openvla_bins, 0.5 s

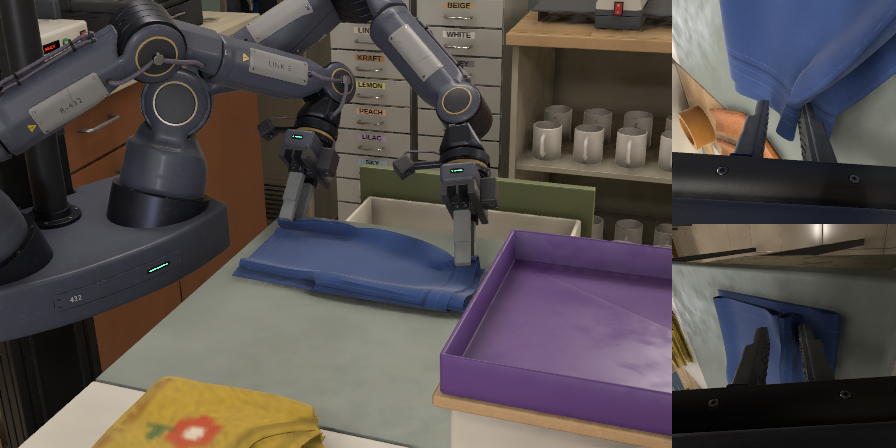R -66 -10 1456, -24 92 -31, 30 38 88, 26. L 172 49 1291, -5 93 -38, 30 37 88, 26. Base. Camera 760, -4 -92 -40

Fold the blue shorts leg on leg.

132 122 135 140 130 123 43 132 122 138 126 127 128 52 128 128 128
